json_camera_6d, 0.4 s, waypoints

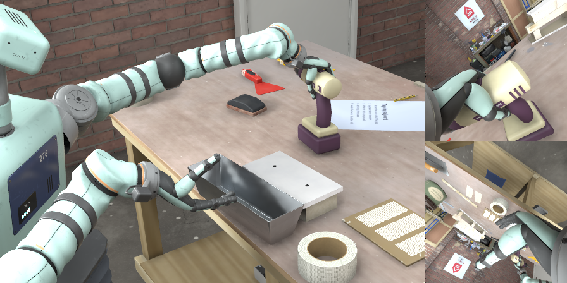R 17 64 1043, 91 -40 5, 29 72 63, 81, tips 13 -9 104, 18 87 105, 3 87 105. L 294 -134 1652, 27 88 38, -86 41 -32, 28, tips 11 -9 104, 23 -53 105, 4 -45 98. Camera 823, -7 -89 -46
{"right": {"position": [0.017, 0.064, 1.043], "rotation": [0.286, 0.558, -0.779, 0.290, 0.725, 0.625], "gripper": 0.081, "thumb": [0.013, -0.009, 0.104], "index": [0.018, 0.087, 0.105], "middle": [0.003, 0.087, 0.105]}, "left": {"position": [0.294, -0.134, 1.652], "rotation": [0.440, 0.239, -0.865, -0.855, 0.406, -0.323], "gripper": 0.028, "thumb": [0.011, -0.009, 0.104], "index": [0.023, -0.053, 0.105], "middle": [0.004, -0.045, 0.098]}}

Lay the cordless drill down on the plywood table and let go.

{"right": {"position": [0.015, 0.064, 1.042], "rotation": [0.287, 0.558, -0.779, 0.291, 0.724, 0.626], "gripper": 0.081, "thumb": [0.013, -0.009, 0.104], "index": [0.018, 0.087, 0.105], "middle": [0.003, 0.088, 0.105]}, "left": {"position": [0.292, -0.131, 1.652], "rotation": [0.443, 0.260, -0.858, -0.857, 0.404, -0.320], "gripper": 0.013, "thumb": [0.016, -0.044, 0.093], "index": [0.018, -0.037, 0.100], "middle": [0.004, -0.032, 0.087]}}
